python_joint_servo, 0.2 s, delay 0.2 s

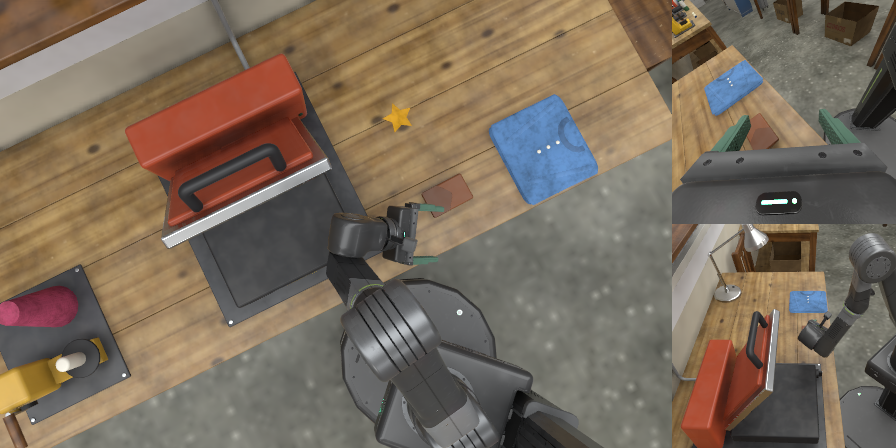R joints 37 45 110 -48 71 -8, 196 -350 144, -78 -29 -56, -22 96 -19, 99. Torso joints 531. Camera 364 -219 1281, 4 -7 -100, -95 -32 -1
arm.servo_j([0.639, 0.793, 1.926, -0.831, 1.240, -0.139])
arm.gripper.move(0.099)
torso.move(0.531)

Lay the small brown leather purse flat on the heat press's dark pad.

arm.servo_j([0.719, 0.860, 1.983, -1.144, 1.069, -0.200])
